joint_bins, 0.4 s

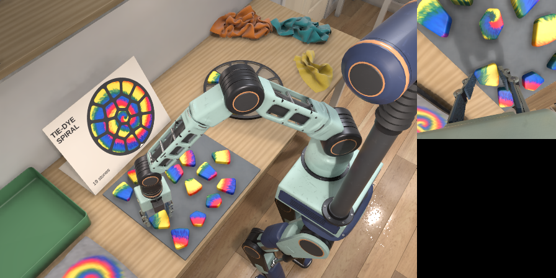R joints -45 48 6 92 -7 40 81, 381 409 37, 0 0 -100, -44 -90 0, 62. Torso joints 376. Base. Camera -95 760 1224, 36 -47 -80, -79 -61 0

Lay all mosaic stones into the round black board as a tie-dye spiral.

128 124 128 129 129 131 128 110 128 128 128 128
